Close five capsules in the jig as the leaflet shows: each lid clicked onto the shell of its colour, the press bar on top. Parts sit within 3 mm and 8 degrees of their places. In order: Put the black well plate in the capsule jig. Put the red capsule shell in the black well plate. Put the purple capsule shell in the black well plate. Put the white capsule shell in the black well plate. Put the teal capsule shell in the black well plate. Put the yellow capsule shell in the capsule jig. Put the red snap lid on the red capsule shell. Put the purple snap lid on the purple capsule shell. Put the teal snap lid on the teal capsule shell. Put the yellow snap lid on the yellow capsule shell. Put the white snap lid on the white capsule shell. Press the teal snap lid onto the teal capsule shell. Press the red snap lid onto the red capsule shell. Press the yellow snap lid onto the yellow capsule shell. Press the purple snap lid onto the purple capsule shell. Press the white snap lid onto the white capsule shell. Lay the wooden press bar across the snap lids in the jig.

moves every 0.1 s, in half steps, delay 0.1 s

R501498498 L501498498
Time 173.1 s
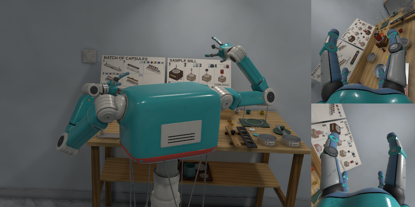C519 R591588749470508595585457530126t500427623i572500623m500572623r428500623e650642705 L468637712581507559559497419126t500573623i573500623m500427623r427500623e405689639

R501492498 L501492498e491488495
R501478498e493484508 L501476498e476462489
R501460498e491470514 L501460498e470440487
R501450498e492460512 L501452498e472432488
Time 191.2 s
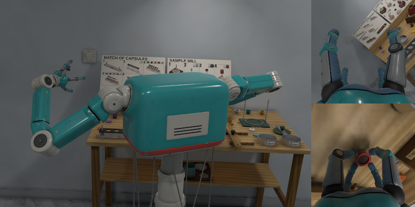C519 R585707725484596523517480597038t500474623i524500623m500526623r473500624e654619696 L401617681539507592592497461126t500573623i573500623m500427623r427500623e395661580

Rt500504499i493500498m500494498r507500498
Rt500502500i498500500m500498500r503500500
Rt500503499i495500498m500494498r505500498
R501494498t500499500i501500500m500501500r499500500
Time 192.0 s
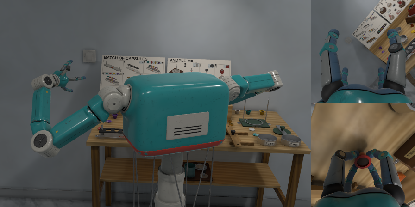C519 R585704725484596522517480597025t500480622i519500622m500519622r480500622e654617696 L401617681539507592592497461126t500573623i573500623m500427623r427500623e395661580

R475438491477498481500t500504498i493500497m500494498r508500497
R472446488475496481500t500502499i495500498m500497499r505500498
R478456490480496484500t500501499i497500499m500499499r503500499e472500539
R484468492486498491500t500501500i498500500m500499500r502500500
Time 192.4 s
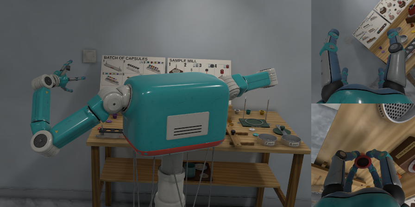C519 R580690722497600505513495599025t500480622i518500622m500518622r481500622e648615705 L401617681539507592592497461126t500573623i573500623m500427623r427500623e395661580

R491482495493500495500t500501500i499500500m500500501r502500500
Ri497500499m500498500r503500499
Ri498500499m500499499r503500499
Rt500500499m500499499r502500499
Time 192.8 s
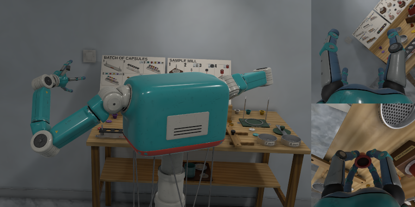C519 R578687721500600500513500599026t500480623i519500623m500519623r480500623e646615706 L401617681539507592592497461126t500573623i573500623m500427623r427500623e395661580

Ri499500500m500501500r501500500
hold
Rt500501500i498500500m500499500r502500499 B500500502
Rt500504499i494500497m500494498r506500497 B500500507
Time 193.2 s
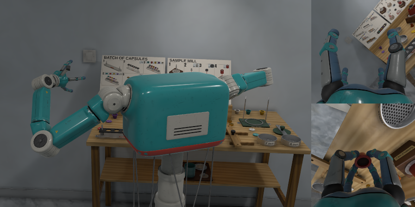C519 R578687721500600500513500599027t500479622i519500623m500520622r480500623e646615706 L401617681539507592592497461126t500573623i573500623m500427623r427500623e395661580

Rt500505499i493500497r507500497 B500500516
Rt500504499m500495498 B500500526
R499496497t500502500i496500499m500497499r504500499 L499496496500498500500 B499501534
Rt500501499i498500499m500499499r502500499 L499498497 B500502541
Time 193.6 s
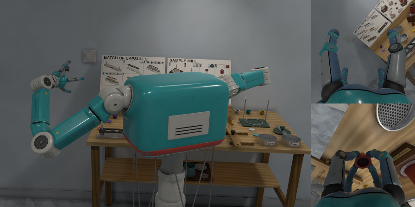C519 R575687724500600500509500600025t500480622i518500622m500518622r481500622e643615711 L399617676535507593594497465126t500573623i573500623m500427623r427500623e397661575

Rt500501500i499500500m500501500r501500500 B500503548
Rt500500499i499500500 B500503554
R500498500i499500500r501500500 B500505560
R498498499i500500499m500501500r500500499 L499498497 B500506565
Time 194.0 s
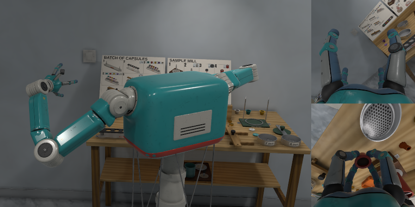C519 R560687730500600500495500600027t500480623i519500623m500520622r480500623e630615727 L394617658521508597598497479126t500573623i573500623m500427623r427500623e406661558

R498498499500498500500t500501500i498500499m500499500r502500499 B500508570
Rt500504499i495500498m500495498r506500498 L501498498 B500509576
R500498500t500506498i490500496m500491496r510500496 B501511577
B501513579
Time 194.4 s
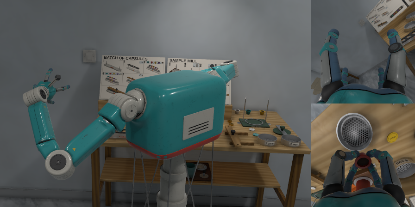C519 R538687735500600500474500597026t500480622i519500622m500519622r480500622e607616747 L390617631501508600600497499126t500573623i573500623m500427623r427500623e423661535

Ri493500497m500494498r507500497 B502515580
Rt500503499i495500498m500497499r505500498 B501517580
Rt500502499i496500499m500498500r504500499 B501519575
Ri497500499r503500499 B501521574
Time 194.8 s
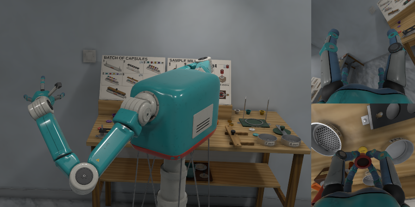C519 R510687736500600500451500587024t500481622i518500622m500518622r481500622e573616765 L392617599476508597597497524126t500573623i573500623m500427623r427500623e448661514

Rt500501499i498500499m500499499r502500499 L499498497 B500523569
Rt500501500m500499500 B499525565
Ri499500500r501500500 B499527567
Rt500503499i496500499m500497499r504500499 B499529562
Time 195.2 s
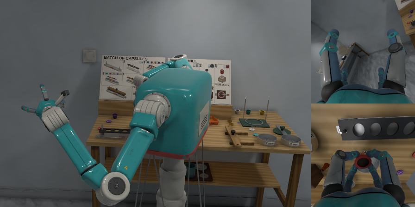C519 R483687731500600500432500573026t500480622i519500622m500519622r480500622e538616774 L400617570454508589589497546126t500573623i573500623m500427623r427500623e474661501

B499531555
Rt500502499i497500499m500498499r503500499 B498533551
Rt500501500i499500500m500499500r501500500 B498535540
R503498499t500501500m500500499 L499498502 B497536534
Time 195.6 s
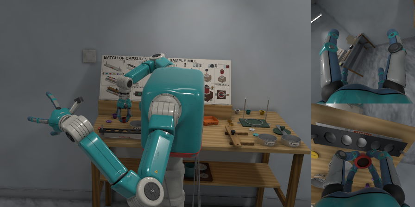C519 R462687723499600500419500559025t500480622i519500623m500519622r480500623e508616775 L412617548438508578578497562126t500573623i573500623m500427623r427500623e498661495

Rt500499500i500500499m500501500r500500499 B497537527
Ri500500499r500500499 B496538524
B496539518
Rt500501499i497500499m500498499r503500499 B496540517
